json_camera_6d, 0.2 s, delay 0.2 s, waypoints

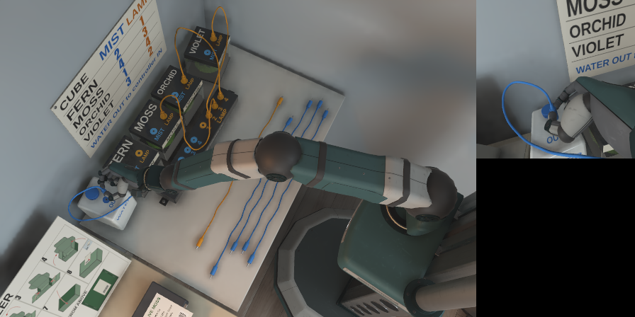R -378 92 1243, -69 62 36, -56 -78 28, 3, tips 18 32 108, 19 55 109, 7 45 62. Base. Camera 1361, 2 -37 -93
{"arm": {"position": [-0.378, 0.092, 1.243], "rotation": [-0.458, 0.011, -0.889, -0.557, -0.782, 0.278], "gripper": 0.003, "thumb": [0.018, 0.032, 0.108], "index": [0.019, 0.055, 0.109], "middle": [0.007, 0.045, 0.062]}, "base": [0.000, 0.000, 0.000]}

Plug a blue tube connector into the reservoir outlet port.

{"arm": {"position": [-0.378, 0.108, 1.247], "rotation": [-0.455, 0.010, -0.890, -0.558, -0.783, 0.277], "gripper": 0.000, "thumb": [0.018, 0.040, 0.103], "index": [0.021, 0.044, 0.103], "middle": [0.007, 0.045, 0.063]}, "base": [0.000, 0.000, 0.000]}
